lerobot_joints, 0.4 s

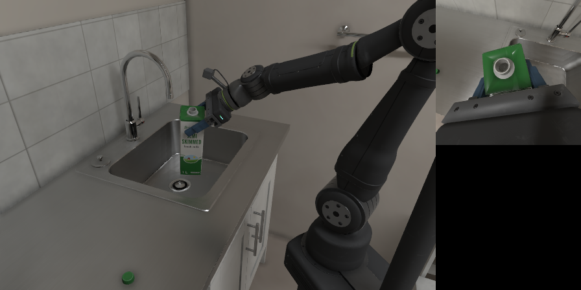R joints -26 -5 118 60 33 87, 364 290 384, 38 72 -58, 92 -32 21, 66. Camera -414 509 783, 80 -32 -50, -36 -93 0
{"j1.pos": -26.4, "j2.pos": -5.2, "j3.pos": 118.0, "j4.pos": 59.8, "j5.pos": 33.4, "j6.pos": 87.2, "grip.pos": 60}

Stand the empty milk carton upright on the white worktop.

{"j1.pos": -42.5, "j2.pos": -7.2, "j3.pos": 117.0, "j4.pos": 48.0, "j5.pos": 35.5, "j6.pos": 114.5, "grip.pos": 52}
